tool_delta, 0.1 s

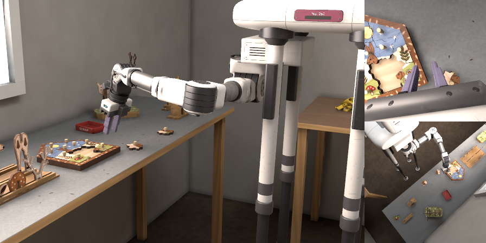R -254 461 1643, -27 94 20, 58 -1 81, 30. Base. Camera 1385, 0 25 97, 100 -1 0

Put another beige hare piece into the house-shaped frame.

R493508497506500482500 B500500500
